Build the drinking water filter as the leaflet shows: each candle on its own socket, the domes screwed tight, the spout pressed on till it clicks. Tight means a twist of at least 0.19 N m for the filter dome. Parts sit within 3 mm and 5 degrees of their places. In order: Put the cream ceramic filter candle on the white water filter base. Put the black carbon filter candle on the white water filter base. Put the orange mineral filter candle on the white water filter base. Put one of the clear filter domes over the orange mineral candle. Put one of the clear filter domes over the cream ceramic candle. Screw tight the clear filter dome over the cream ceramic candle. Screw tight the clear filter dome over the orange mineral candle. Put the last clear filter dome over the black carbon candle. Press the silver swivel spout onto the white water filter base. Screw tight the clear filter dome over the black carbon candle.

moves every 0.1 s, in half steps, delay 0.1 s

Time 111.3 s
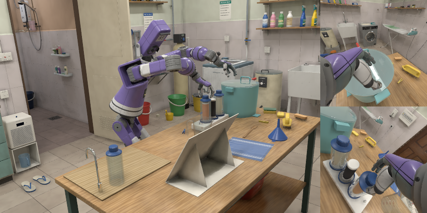C516 R572626741500600499598500479057t515511624i524583625m506583625r490540565e515558681 L629601795534582454420500440063t515492624i524414625m506414625r490460566e545561861

R501498498502400501500e459502454
R501500498503416499500
R503498499503426499500
R503500499502428501500
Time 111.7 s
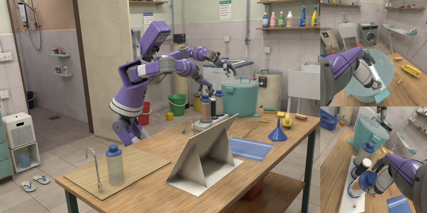C516 R572626741500600499588501548057t515511624i524583625m506583625r490540566e507559671 L629601795534582454420500440063t515492624i524414625m506414625r490460566e545562861

R503500499502428501500e509560494
R501502498500426500500t500502500i500498500m501499500e516586499
R501502498501430498500t500503500i500499500
R500502500500442500500t501509500i500496500m500496500r500500499
